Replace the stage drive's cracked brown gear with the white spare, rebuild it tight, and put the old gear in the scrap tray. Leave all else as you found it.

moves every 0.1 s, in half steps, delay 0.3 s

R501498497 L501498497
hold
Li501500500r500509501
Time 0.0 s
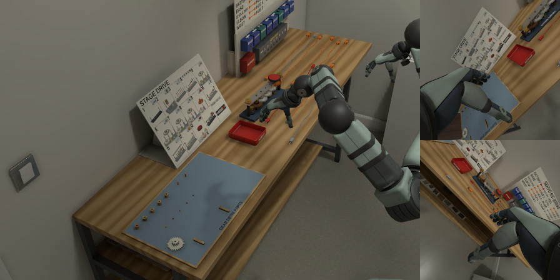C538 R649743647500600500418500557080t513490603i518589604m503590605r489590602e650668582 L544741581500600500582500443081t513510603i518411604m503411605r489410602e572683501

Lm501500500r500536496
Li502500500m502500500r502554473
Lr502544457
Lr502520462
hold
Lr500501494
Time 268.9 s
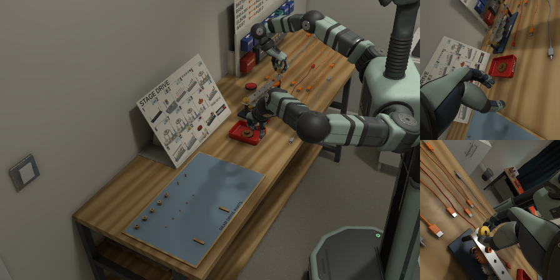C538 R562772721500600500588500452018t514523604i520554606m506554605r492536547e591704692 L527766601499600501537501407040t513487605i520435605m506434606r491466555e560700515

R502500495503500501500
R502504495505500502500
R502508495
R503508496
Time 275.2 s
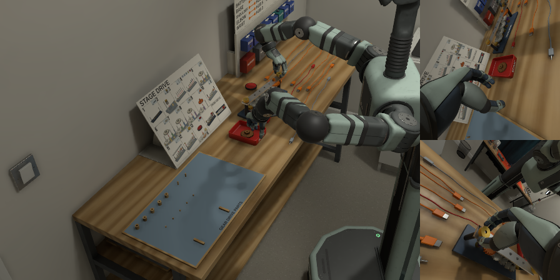C538 R561776720500600500570500429026t513520605i519558605m505558605r492537546e581705683 L527766601499600500537501407040t513487605i520435605m506434606r491466555e560700515

R504498498500394500500t500501500r500499505
R502498499502394499500r500500504
R501496497502396499500e504450434
R502496499501396502500
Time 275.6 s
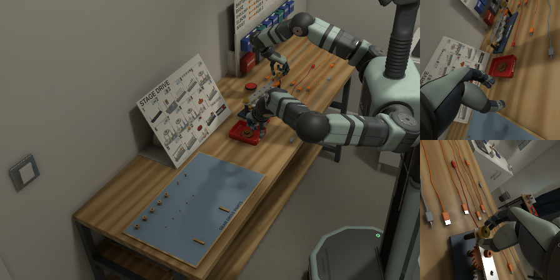C538 R561776720500600500600500501030t513518605i519560605m505560605r492534551e576694669 L528766601499600501537501407040t513487605i520435605m506434606r491466555e560700515

R504498498501396502500
R504498498500394500500
R502498499500394500500
R500498500501396502500e525472506
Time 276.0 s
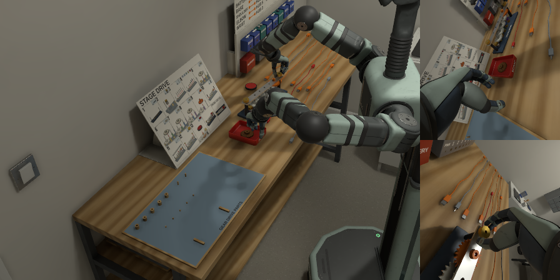C538 R561775720500600500569500572029t513519605i520560605m505560605r492534555e578682656 L527766601499600501537501407040t513487605i520435605m506434606r491466555e560700515

R500498500501394502500
R502498499501396502500
R503500501500398500500
R503500501500398500500
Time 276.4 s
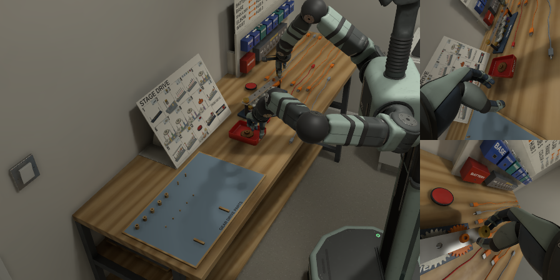C538 R561775720500600500497500600029t513519605i520560605m505560605r492534555e583674653 L528766601499600501537501407040t513487605i520435605m506434606r491466555e560700515

R501498502498398501500
R501498502499398503500
R502498499501394502500
R502498499500392500500
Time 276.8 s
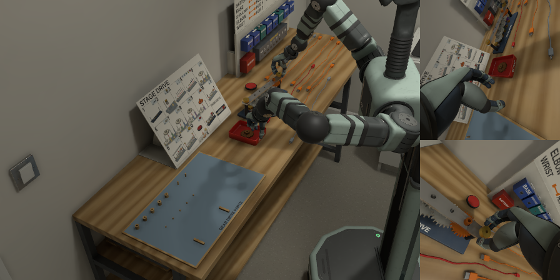C538 R561776720501600500428501570029t513519605i520560605m505560605r492534555e595670668 L528766601499600501537501407040t513487605i520435605m506434606r491466555e560700515

R501498497500390500500
R504500498500392500500
R503500496500392500500
R501498497498394501500
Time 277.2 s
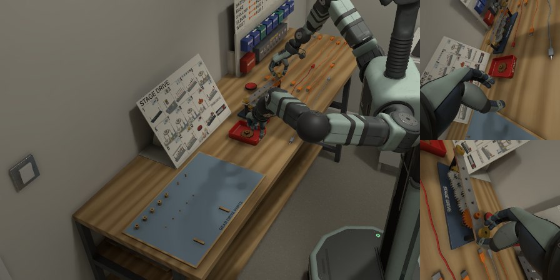C538 R561776720500600500400500499029t513519605i520560605m505560605r492534555e604675685 L528766601499600501537501407040t513487605i520435605m506434606r491466555e560700515

R503498496498394501500
R504500500502400499500t499500500e513594545
R504498500502406499500e510576531
R504494498500406500500
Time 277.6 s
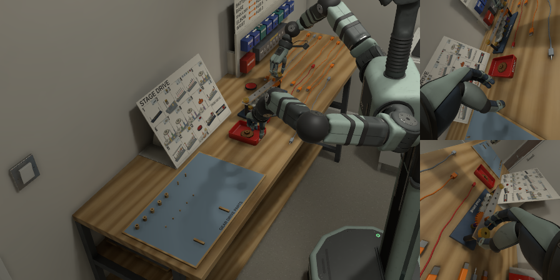C538 R561776720500600500432500427029t513518605i520560605m505560605r492534555e606691697 L528766601499600501537501407040t513487605i520435605m506434606r491466555e560700515

R505494496500400500500
R505498496502396499500
R501498493500392500500e436508464
R501498493500394500500e433482452
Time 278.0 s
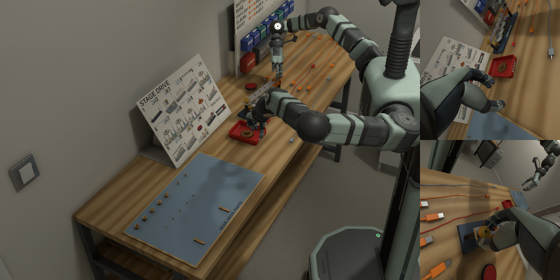C538 R561776720500600500499500400029t513518605i520560605m505560605r492534555e607707704 L528766601499600501537501407040t513487605i520435605m506434606r491466555e560700515

R502498495500394500500e434476445
R505496496500412500500e445482451
R505496496500456500500
R504498498500488500500
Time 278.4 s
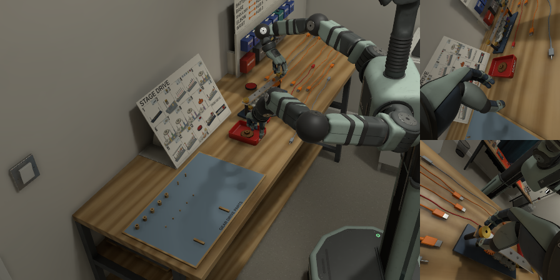C538 R561776720500600500569500428029t513518605i520560605m505560605r492534555e595709698 L527766601499600501537501407040t513487605i520435605m506434606r491466555e560700515

hold
R504498498
hold
hold
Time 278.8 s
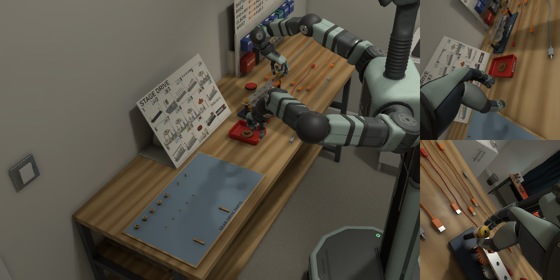C538 R561776720500600500592500461029t513518605i520560605m505560605r492534555e588706691 L527766601499600501537501407040t513487605i520435605m506434606r491466555e560700515

R502496495
hold
hold
Rt500502500i500499500m500499500
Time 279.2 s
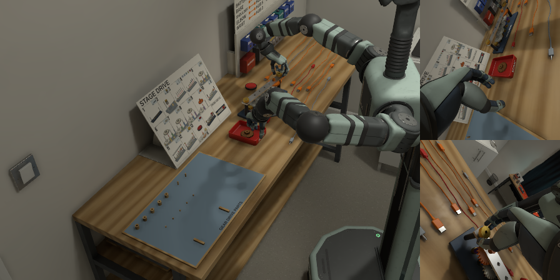C538 R561776720500600500592500461029t513518605i520560605m505560605r492534555e588706691 L527766601499600501537501407040t513487605i520435605m506434606r491466555e560700515

Rt500506500i500495500m500495500
R505498496502502499500
Rt500505500i500495500m500495500
R503498496500502500500t500500499i500495500m500495500
R503498496500504500500i500499500m500495500
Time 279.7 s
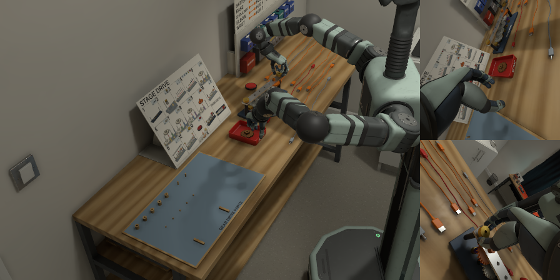C538 R561776720500600500592500461023t513522605i520557605m505557605r492534555e588706691 L528766601499600501537501407040t513487605i520435605m506434606r491466555e560700515

Rt500504499i500498499m500499499
R504498498501510502500t501512497i499495498m500497498r500500499
R502498499501546502500t501516496i499493498m500496497r500500497
R503498496500584500500t502514497m500495498
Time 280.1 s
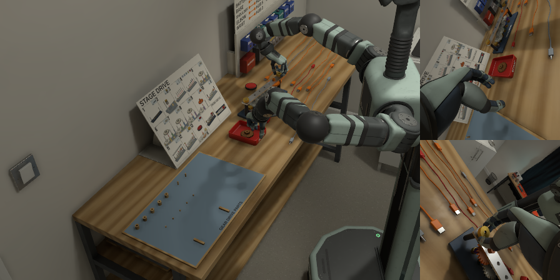C538 R561776720501600500591500459020t512521604i520555606m505553606r492534555e589706691 L528766601499600501537501407040t513487605i520435605m506434606r491466555e560700515

R505498497500602500500
R505496497500606500500t503514496m499494498r500500498
R505496496500606500500t504516496i498492498r500500498
R505498496500608500500t505517495m500493497r500500498
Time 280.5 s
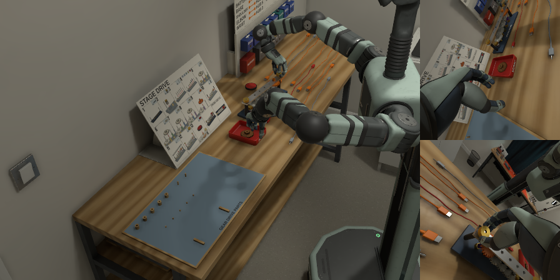C538 R561776720501600500566500425018t511524604i520554605m505554605r492534553e593706695 L527766601499600501537501407040t513487605i520435605m506434606r491466555e560700515

R505498496500606500500t505518494i498491497r500500498
R505498496500606500500r500500498
R505498496500606500500r500500498
R505498496502606499500
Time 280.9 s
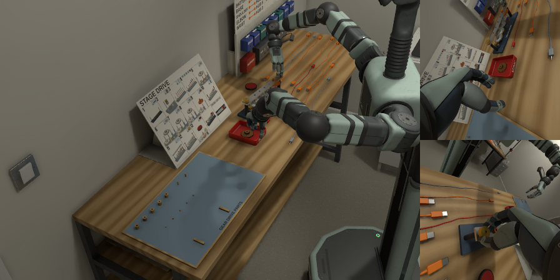C538 R561776720501600500493500400017t511524604i520554605m505553605r492534550e607700702 L528766601499600501537501407040t513487605i520435605m506434606r491466555e560700515

R505498496502606499500
R505498496500606500500i499492498r500501499e510440464
R504498494500606500500e464436444
R504498494500608500500e446440433
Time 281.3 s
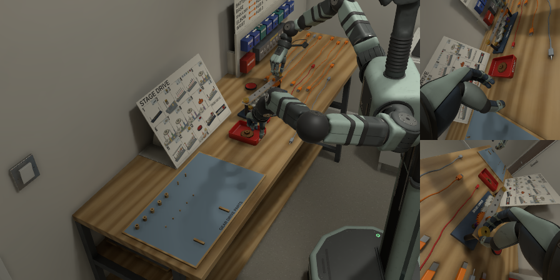C538 R561776720501600500424501436017t511524604i520554605m505553605r492534548e620688701 L528766601499600501537501407040t513487605i520435605m506434606r491466555e560700515

R504498494500608500500e441450428
R504498494500606500500t506517495i499491497m499492497r499501499e435462425
R504498494500606500500
R502498495502604499500
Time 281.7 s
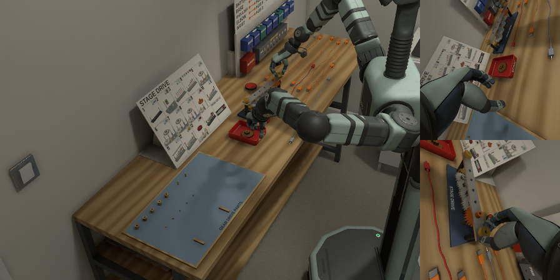C538 R561776720501600499400501509017t511524604i520554605m505554605r492535547e617675691 L527766601499600501537501407040t513487605i520435605m506434606r491466555e560700515

R502498495502602499500
R502498495503602501500
R500498496503604501500
R500498496500606500500
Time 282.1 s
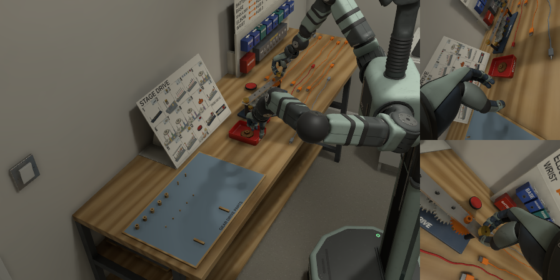C538 R562776720501600499435501576017t512525604i520555605m505553605r491536546e604668675 L528766601499600500537501407040t513487605i520435605m506434606r491466555e560700515

R501498497500606500500
R501498497502608499500
R499498498502610499500
R499498498502608499500
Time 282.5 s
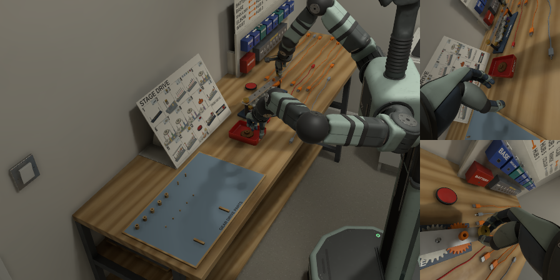C538 R562776720500600499506501600017t513525604i521555605m505553605r491536546e589671661 L527766601499600501537501407040t513487605i520435605m506434606r491466555e560700515

R502498499500608500500
R502498499500608500500
R502498499500606500500
R502498499500606500500t503517495i498490497m500495498
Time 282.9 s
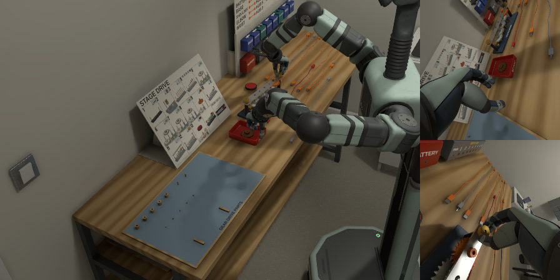C538 R561776720500600500576500565017t513524604i521555605m505552604r491536546e581681662 L527766601499600501537501407040t513487605i520435605m506434606r491466555e560700515

R502498499500608500500
R504498498500608500500
R504498498500606500500e516560557
R504498498500608500500e535530563
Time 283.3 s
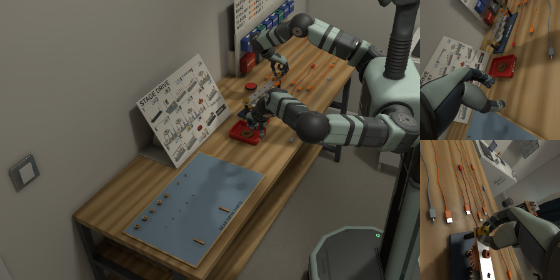C538 R561776720500600500600500491017t513524604i520555605m505552605r491536546e576696670 L527766601499600501537501407040t513487605i520435605m506434606r491466555e560700515

R505498497500606500500
R505498497500606500500e544520559
R505498497500572500500
hold
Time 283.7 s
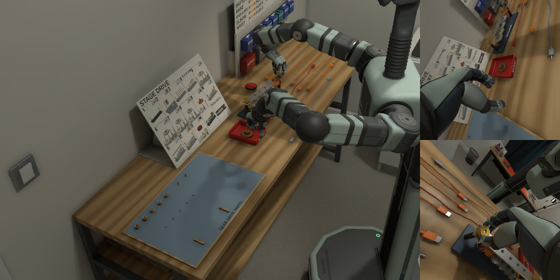C538 R561776720500600501563501422017t513524605i520555605m505552605r491536546e580707682 L527766601499600501537501407040t513487605i520435605m506434606r491466555e560700515

R505498496500506500500
hold
Rt503515495i499492497
Rt501506498i499497499m500498499
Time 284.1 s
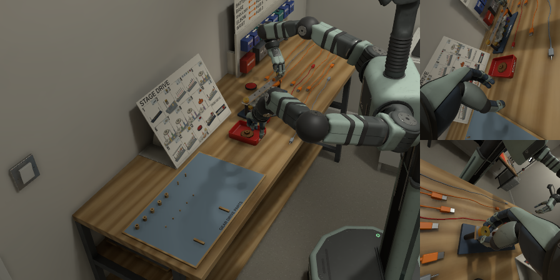C538 R561776720500600501526501403017t512524605i520554605m504552605r491536546e586709690 L527766601499600501537501407040t513487605i520435605m506434606r491466555e560700515

R505498496500496500500t500499500i500501500m500501500
hold
R505498497500494500500i500501500m500501500
R505498497500462500500t501500500i500501500m500501500
R503498496500420500500t501499500i500503500m500503500
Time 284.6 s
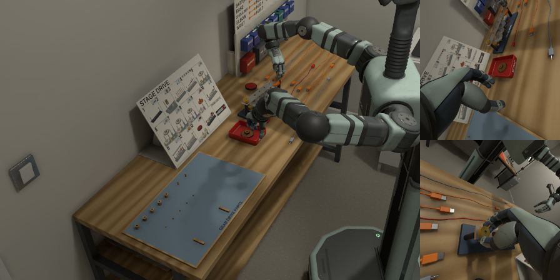C538 R561776720500600500526500403019t512522604i520555605m504553605r491536546e586709690 L527766601499600501537501407040t513487605i520435605m506434606r491466555e560700515

R500498496500398500500t501496500i500504500m500505500r500499502
R502498495500392500500m501506500r500499504
R503496496501392502500m501504500r500500505
R504496498501394502500m501501500r501499505
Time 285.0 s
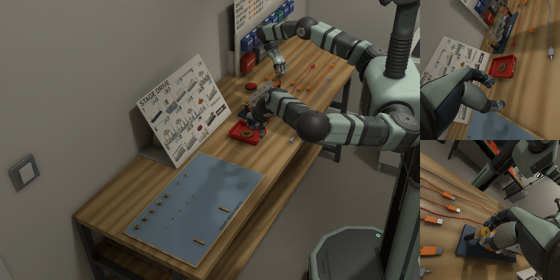C538 R561776720500600500553500415022t512521605i520557605m504555605r491536546e583707686 L528766601499600500537501407040t513487605i520435605m506434606r491466555e560700515

R504496498500394500500t500501500r501499504
R504498498500396500500r500499504
R502498499502394499500
R502496499503394501500
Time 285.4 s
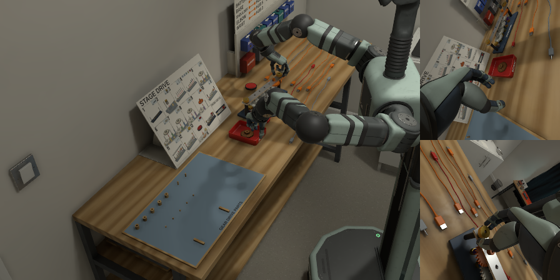C538 R561776720500600500598500480030t512518605i520560605m505560605r491535552e577697673 L527766601499600501537501407040t513487605i520435605m506434606r491466555e560700515

R502496499501396502500
R502498499500396500500e515458453
R502498499500394500500
R501498497501392502500
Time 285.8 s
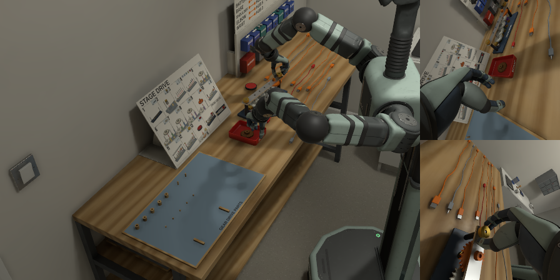C538 R561776720500600500583500556029t513519605i520560605m506560605r491534555e577685660 L527766601499600501537501407040t513487605i520435605m506434606r491466555e560700515

R501498497501394502500
R502498499501394502500
R503498501500396500500
R503500501500396500500
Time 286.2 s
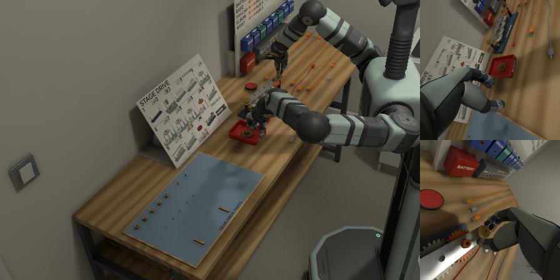C538 R561776720500600500519500598028t513519605i520560605m506560605r491534555e582676653 L527766601499600501537501407040t513487605i520435605m506434606r491466555e560700515

R501500502501398502500
R500498500499398503500
R502498499500398500500
R502498499500392500500
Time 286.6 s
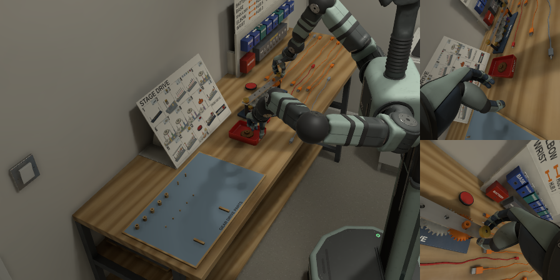C538 R561776720501600500444501583029t513519605i520560605m506560605r491534555e592670664 L528766601499600501537501407040t513487605i520435605m506434606r491466555e560700515

R501498497500390500500
R502498499500394500500
R502498499500394500500
R503500496500392500500
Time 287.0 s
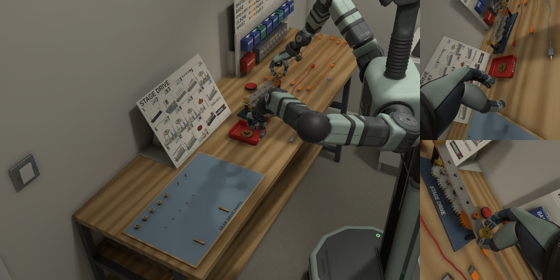C538 R561776720501600500402500521029t513519605i520560605m506560605r491534555e604673682 L528766601499600501537501407040t513487605i520435605m506434606r491466555e560700515

R503500496498392501500
R503498496498396501500
R504498498500396500500
R504498500502400499500e504584531
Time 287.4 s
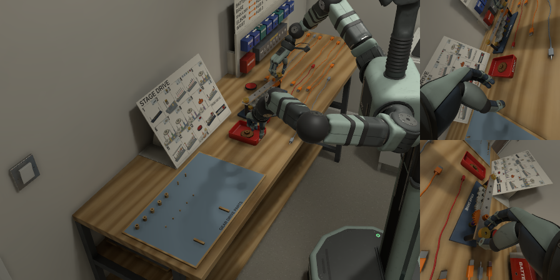C538 R561776720500600501418501443029t513519605i520560605m506560605r491534555e606685694 L528766601499600501537501407040t513487605i520435605m506434606r491466555e560700515

R505498502502404499500
R505494496500398500500
R504496494500396500500
R501496493500394500500e439508465
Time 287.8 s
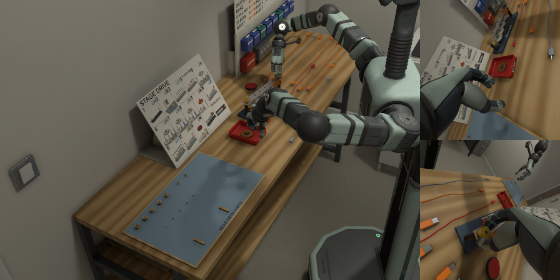C538 R561777720500600501480501402029t513518605i520560605m506560605r491534555e607704703 L527766601499600500537501407040t513487605i520435605m506434606r491466555e560700515

R502498495502392499500e433484452
R502496495502394499500e434476445
R503496496500414500500
R503496496499456498500
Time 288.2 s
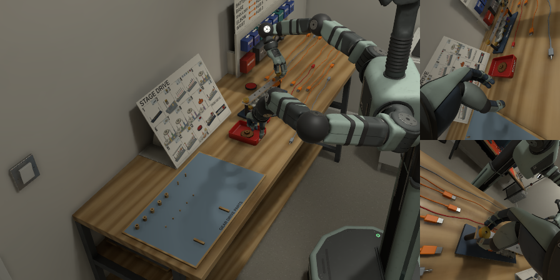C538 R561776720500600500554500416029t513518605i520560605m506560605r491534555e599711700 L528766601499600500537501407040t513487605i520435605m506434606r491466555e560700515

hold
hold
hold
hold
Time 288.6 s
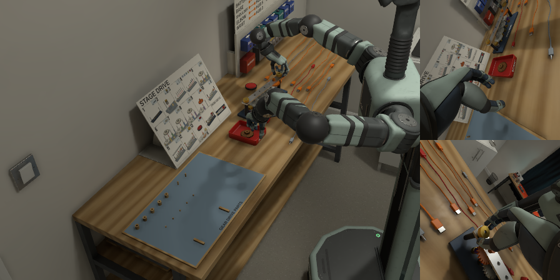C538 R561776720501600501592500461029t513518605i520560605m506560605r491534555e589708692 L527766601499600501537501407040t513487605i520435605m506434606r491466555e560700515

Rt500502499i500499500
R503498496501502502500t500506499i500496500m500496500
Rt500505500i500495500
R505498497500502500500i500495500m500496500
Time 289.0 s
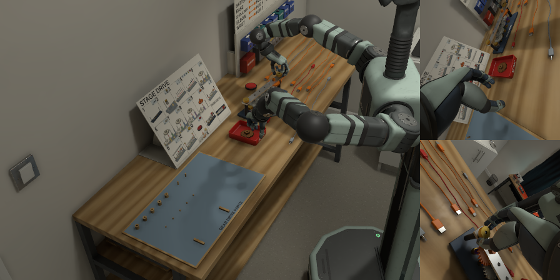C538 R561776720501600500592499461029t513518605i520560605m506560605r491534555e589708692 L528766601499600500537501407040t513487605i520435605m506434606r491466555e560700515

R505498497500502500500t500498500i500495500m500496500
R503498496500502500500i500501500m500496500
R503498496500502500500m500496501
R503498496500510500500t501505499i499497499m500499499
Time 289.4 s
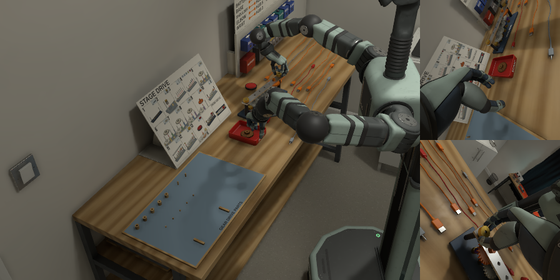C538 R561776720500600501592500460021t512522605i520556605m505556605r491534555e589708692 L528766601499600501537501407040t513487605i520435605m506434606r491466555e560700515

R504498498500546500500t501511498i499493499m500497498r500500498
R504498498501584502500t501509498i499494499m500498498
R504498498501602502500t501509498i499495499m500497499r500500497
R504498498500606500500t503510498i499494499m499496499
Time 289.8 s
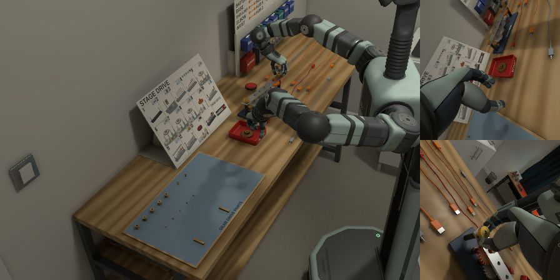C538 R561776720501600500590500456021t512521604i520556605m506554606r491534555e590708693 L528766601499600501537501407040t513487605i520435605m506434606r491466555e560700515

R503498496500606500500t503512497i499493498m499495498r500500498
R505498496500606500500t504514497i499492498r500500498
R505498496500606500500t504515496i499492497m500494498r500500498
R505498496500606500500t504517495i499492497r500500498
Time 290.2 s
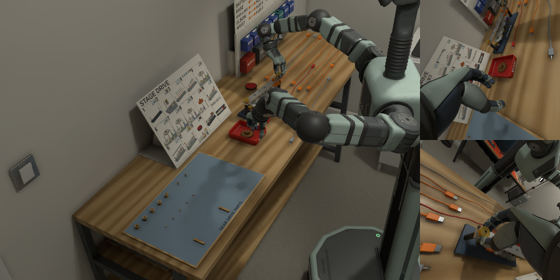C538 R561776720500600500541500409018t511523604i520554606m505554605r491534553e600705700 L528766601499600501537501407040t513487605i520435605m506434606r491466555e560700515

R505498496502606499500t505517495r500501498
R505498496502606499500r500501498e557438489
R505498496500606500500e545442483
R505498496500606500500r500501498e508440465
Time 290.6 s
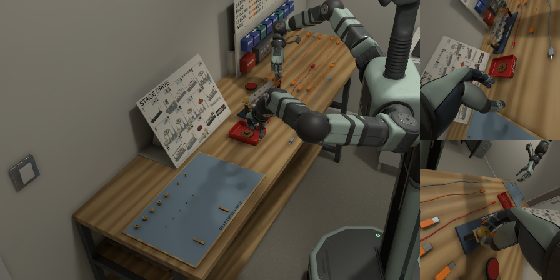C538 R561776720501600500464500407017t510523604i520553605m505552605r491534550e613695702 L527766601499600500537501407040t513487605i520435605m506434606r491466555e560700515

R505498496500608500500e466438443
R504498494500608500500e457444438
R504498494500608500500e451452435
R504498494500606500500e440460429
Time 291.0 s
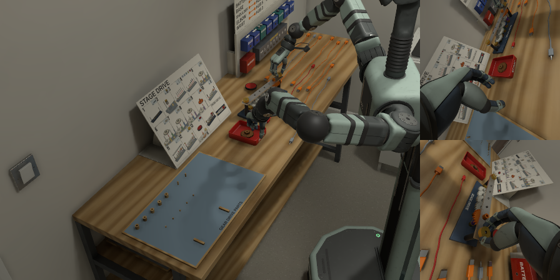C538 R561776720501600500408501461017t510523604i520553605m505553605r491535548e621681697 L528766601499600500537501407040t513487605i520435605m506434606r491466555e560700515

R504498494502602499500t507516495i498491497
R504498494502602499500
R504498494500602500500
R502498495500600500500
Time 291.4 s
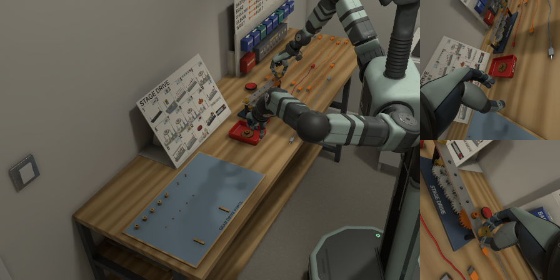C538 R561776720501600499408501538017t510524604i520554605m505553605r491536547e611670683 L528766601499600500537501407040t513487605i520435605m506434606r491466555e560700515

R502498495502602499500t503514496i499489497
R500498496502606499500
R500498496502608499500
R500498496502606499500
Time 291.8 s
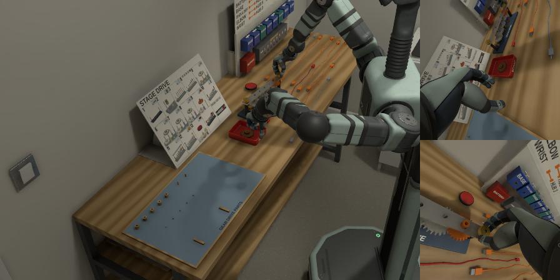C538 R562776720500600499459501591017t514524604i520555605m505553605r491536547e596668668 L527766601499600500537501407040t513487605i520435605m506434606r491466555e560700515

R501500497500606500500
R501498497500608500500
R501498497500606500500
R499498498500606500500
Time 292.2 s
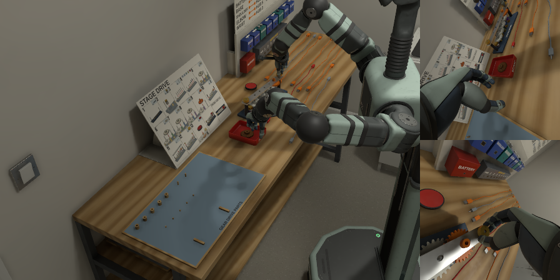C538 R562776720500600500536500593017t513524604i520554605m505553605r491536547e585676661 L527766601499600501537501407040t513487605i520435605m506434606r491466555e560700515

R501498497500606500500
R502498499500606500500
R502498499500606500500
R502498499500606500500t503516495m500496498
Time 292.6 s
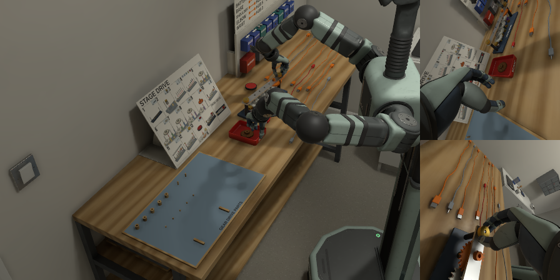C538 R561776720500600500592500539017t513523604i520554605m505552605r491536547e578688666 L527766601499600501537501407040t513487605i520435605m506434606r491466555e560700515

R502498499500606500500e515562555
R504498498500604500500e534532561
R505498497500604500500
R505498497500604500500e543520557
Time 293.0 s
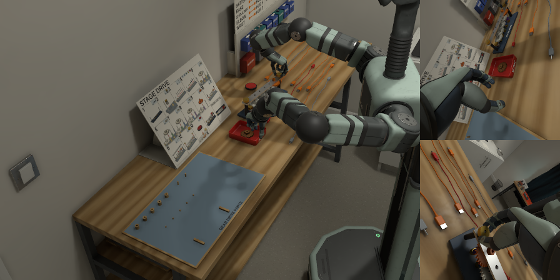C538 R561776720500600501592501461017t513523604i520554605m505552605r491536547e576704675 L527766601499600501537501407040t513487605i520435605m506434606r491466555e560700515

R505498497498572501500
R505498497498530501500
hold
hold
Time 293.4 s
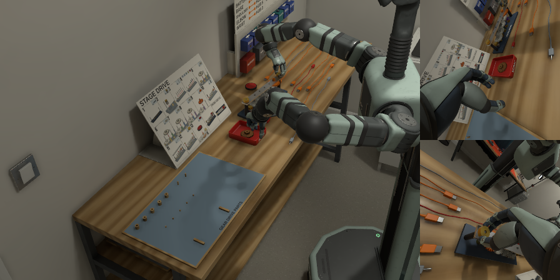C538 R561776720500600501538501408017t512523604i520554605m505552604r491536547e584709688 L527766601499600501537501407040t513487605i520435605m506434606r491466555e560700515

Rt504514496i498492497m500497499
R505498497500496500500t502506499i499497499m500499500
Rt500499500i500501500m500501500
R505498496503488501500
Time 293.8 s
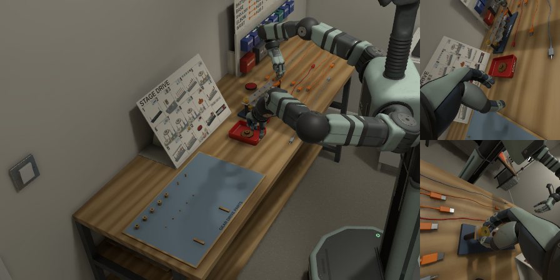C538 R561776720500600500525500403017t511523604i520554605m505553605r491536547e586709690 L527766601499600501537501407040t513487605i520435605m506434606r491466555e560700515

R505498496503452501500i500501500
R504498498500414500500t501500500i500501500m500501500
R503498496500398500500t500498500i500502500m500502500
R503498496500394500500t500496500i500503500m500504500
